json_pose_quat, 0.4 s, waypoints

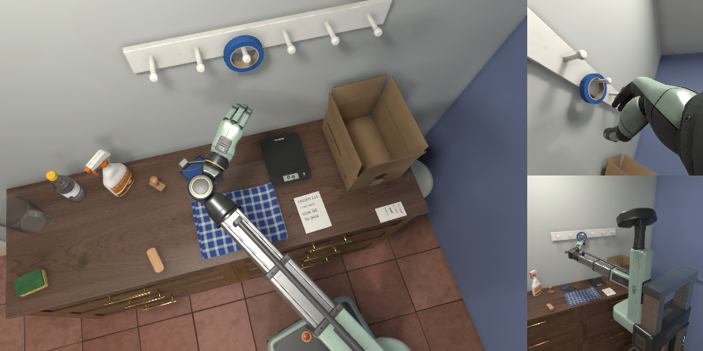R 859 15 1304, 57 -67 -47, 17 -46 87, 46, tips 15 16 124, 21 77 125, 4 78 125, -12 78 121. Camera 339 214 2218, 33 -18 -93, -48 -88 0
{"arm": {"position": [0.859, 0.015, 1.304], "rotation": [0.466, 0.826, 0.228, 0.219], "gripper": 0.046, "thumb": [0.015, 0.016, 0.124], "index": [0.021, 0.077, 0.125], "middle": [0.004, 0.078, 0.125], "ring": [-0.012, 0.078, 0.121]}}

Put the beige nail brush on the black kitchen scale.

{"arm": {"position": [0.824, 0.095, 1.253], "rotation": [0.380, 0.816, 0.428, 0.083], "gripper": 0.048, "thumb": [0.015, 0.015, 0.124], "index": [0.021, 0.078, 0.125], "middle": [0.004, 0.079, 0.125], "ring": [-0.012, 0.079, 0.121]}}
